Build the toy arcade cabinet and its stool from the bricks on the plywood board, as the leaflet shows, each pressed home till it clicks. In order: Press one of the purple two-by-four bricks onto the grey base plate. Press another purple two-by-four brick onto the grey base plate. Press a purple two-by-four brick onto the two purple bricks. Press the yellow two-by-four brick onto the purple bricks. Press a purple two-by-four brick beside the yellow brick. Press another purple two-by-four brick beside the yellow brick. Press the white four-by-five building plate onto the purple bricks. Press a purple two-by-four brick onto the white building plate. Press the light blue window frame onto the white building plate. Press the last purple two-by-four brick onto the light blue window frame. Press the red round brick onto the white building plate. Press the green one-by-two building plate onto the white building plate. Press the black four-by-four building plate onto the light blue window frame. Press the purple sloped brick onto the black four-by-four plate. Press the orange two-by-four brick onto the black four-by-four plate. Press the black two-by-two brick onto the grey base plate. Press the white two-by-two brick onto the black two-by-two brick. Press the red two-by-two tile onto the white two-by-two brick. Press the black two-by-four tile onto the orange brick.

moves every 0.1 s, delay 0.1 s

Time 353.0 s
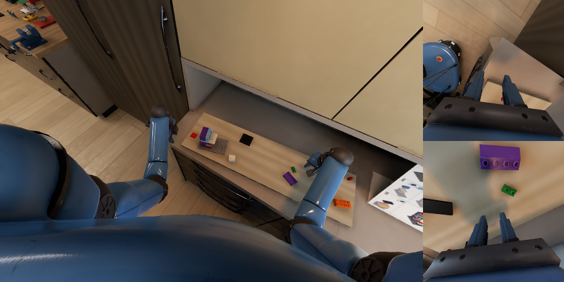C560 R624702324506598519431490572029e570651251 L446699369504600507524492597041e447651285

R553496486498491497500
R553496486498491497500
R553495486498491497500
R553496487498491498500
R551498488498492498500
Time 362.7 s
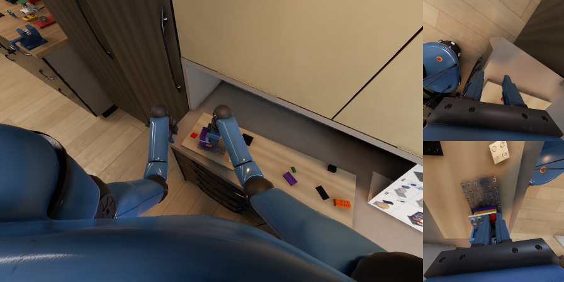C560 R500690358484599505472500404014e536639280 L446699369504600507524492597041e447651285

R501508499499500500500
hold
hold
R501508498
hold
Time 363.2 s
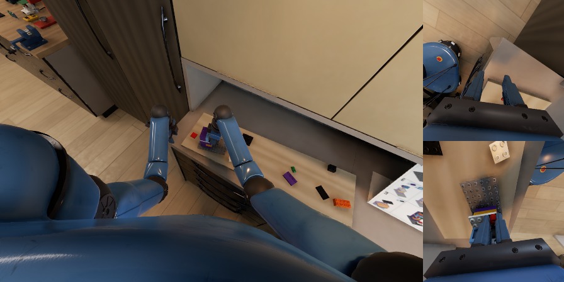C560 R500691359484599505472500404014e536639281 L446699369504600507524492597041e447651286

hold
R501504499
R500500500500500500511
hold
hold
hold
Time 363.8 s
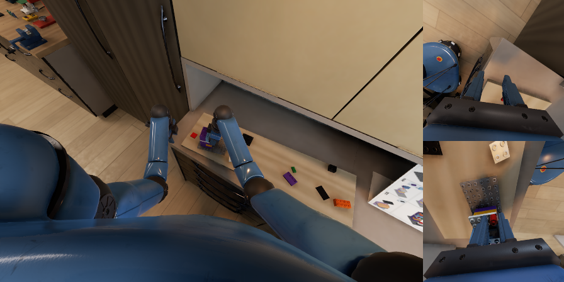C560 R500691358484599505472500404025e536639280 L446699368504600507524492597041e447651285

R502498499
R510494497499503499500
R521492494498507499500
R534497490498511499500
R544504486497514499500
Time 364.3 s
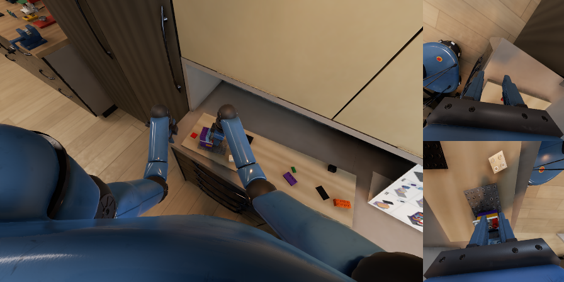C560 R507688356485599504465499406025e538640278 L446699369504600507524492597041e447651285

R548507484497515499500
R549507484497516498500
R549507485497516498500
R549507485498516498500
R549507485498515498500
